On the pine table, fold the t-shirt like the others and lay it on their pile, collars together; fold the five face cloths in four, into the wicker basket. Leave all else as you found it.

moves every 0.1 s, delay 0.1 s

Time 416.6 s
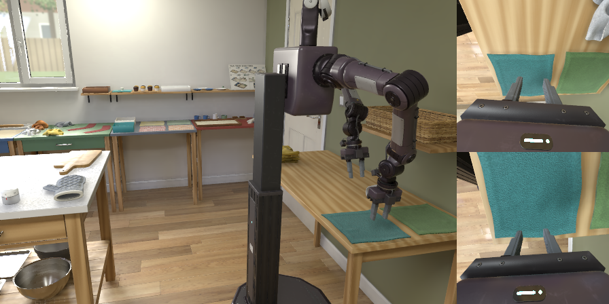C515 R648649547497599514598500520042e628522494 L645630602510596475599494514042e648527687

L489539482497497503500e493529481
L489537482497497502500e491529482
L490534484497497501500
L492526488498497501500e489525490
L494516492499498501500e490522497
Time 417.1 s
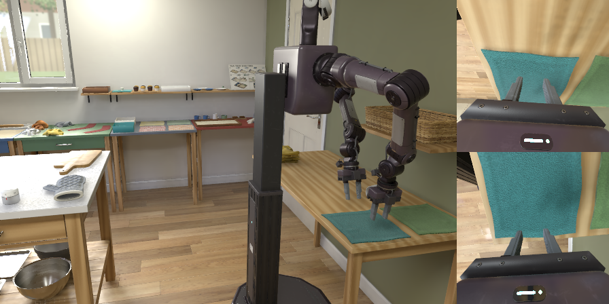C515 R648649547497599514598500520042e628522494 L640651593507595471598499519042e644542677

L497508497e493513500
hold
hold
hold
R499507500 L498504500
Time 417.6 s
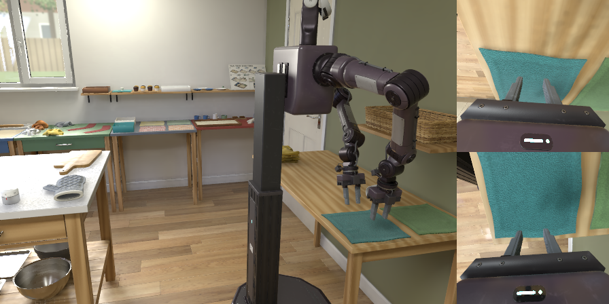C515 R648649547497599514598500520042e628522494 L639654591507595470598500521042e641548676

R499514500 L499510500
R499520500 L499515500
R501524499 L500517499e492513496
R501526499e516516512 L500518499e489517498
R500525500 L499518500e490515497
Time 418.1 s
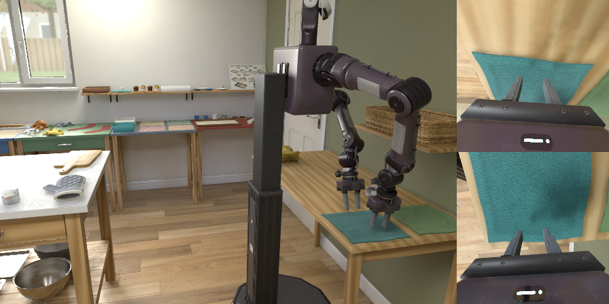C515 R648660546497599514598500520042e632527497 L639662590507595470598500521042e639552674

R501521500 L499515500e492511496
R499517499 L499512500e493509496
R499509500 L499506500e495506498
hold
hold
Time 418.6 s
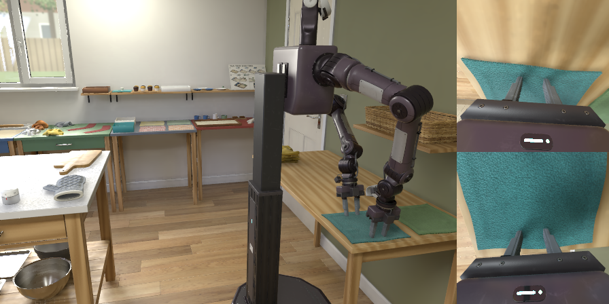C515 R649668546497599514598500520042e637533502 L639668590507595470598499521042e635558674

hold
hold
hold
R499502500500500500490 L499501500500500500490
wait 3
R498502500500500500497 L499501501500500500497
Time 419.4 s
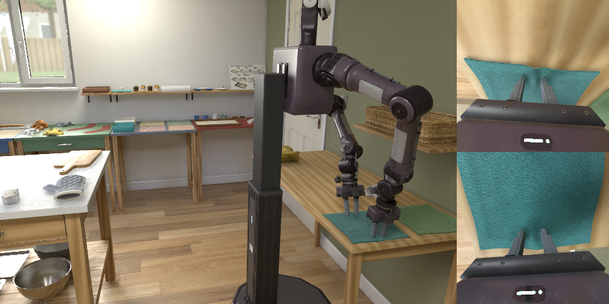C515 R649668546497599514598500521032e637533502 L639668590507595470598500521032e635558673

hold
hold
hold
R498502500500500500490 L499501501500500500490
L499502501500500500490
hold
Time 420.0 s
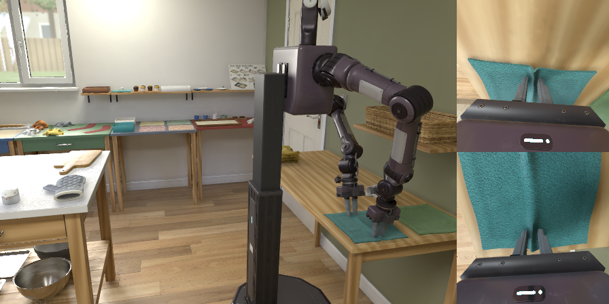C515 R649668546497599514598500521020e637533502 L639668590506595470598500521019e635558673

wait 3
R499502500500500500490 L499501501500500500492
R499502500500500500490
R499502500500500500490
hold
hold
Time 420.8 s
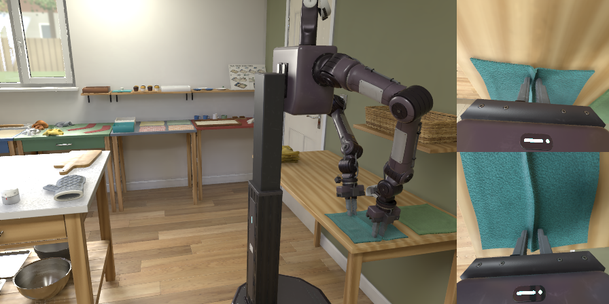C515 R649668546497599514598500521018e637533502 L639668590506595470598500521012e634558674

hold
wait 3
R498502500500500500503
hold
R498502500500500500497
hold
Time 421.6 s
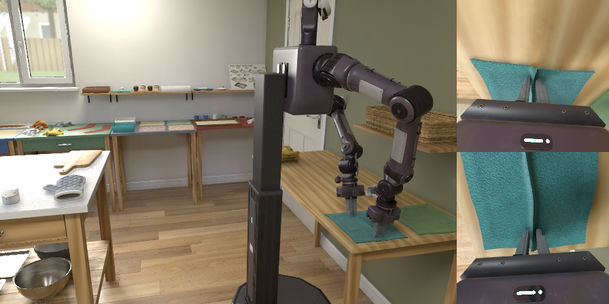C515 R649668546497599514598500521013e637533502 L639668590506595470598500521012e634558674

R498502500500500500493 L499502502500500500494
R498502500500500500494 L499502502500500500494
L499501501500500500494
hold
hold
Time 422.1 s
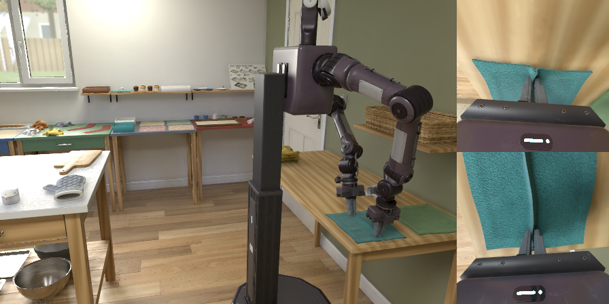C515 R649668546497599514598500521005e637533502 L639668590506595469598500521005e635558674

R499502500500500500490
hold
hold
L498502502501500500490
hold
hold
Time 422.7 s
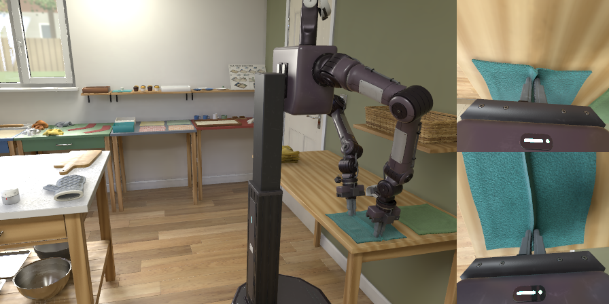C515 R649668546497599514598500521004e637533502 L639668590507595470598500521005e634558674

L499501501500500500500
hold
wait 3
R499497500 L499496501
R499491500 L499490502500500499500
R499482500500500499500 L499482501500499498500
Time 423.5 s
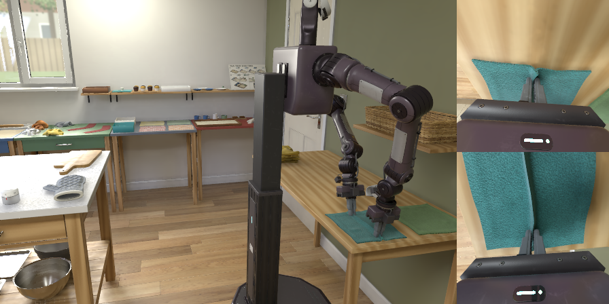C515 R649667546498599514598499521004e637533501 L639667590506595470598500521004e635558674

R499474501500500498500 L499475501501499498500
R500471501500500497500 L499472502501499498500e509487505
R500470501 L500472502501499498500
R502471501501501498500 L500473502501499497500
R502473502501501497500 L501474503
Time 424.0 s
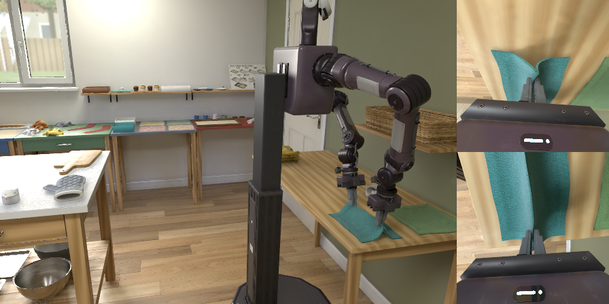C515 R649654546501599515598496521004e630524496 L639654590510595471597497522004e638553678

R503473507500500497500 L502473507500500497500
R504472513500500497500 L504472513501499496500e507485513
R504473520501501496500 L505474520501498496500e507483516
R506476524501501496500 L506477524501499497500
R506483525500500496500 L506483525501499497500
